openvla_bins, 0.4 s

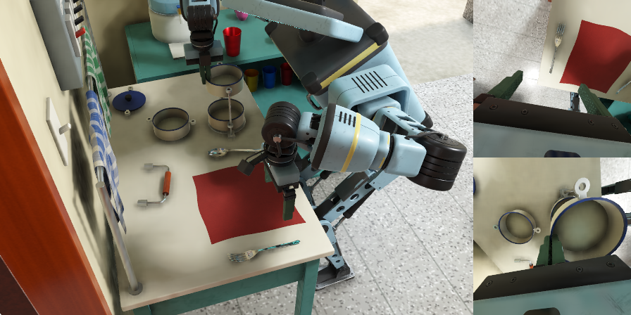R -96 -244 1469, 3 72 69, 98 -16 12, 3. L 94 86 1067, 3 72 69, -28 -66 70, 110. Base. Camera 1145, -3 -72 -69

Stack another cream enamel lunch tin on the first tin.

128 133 133 128 128 128 0 128 128 128 128 128 128 255 128 128 128
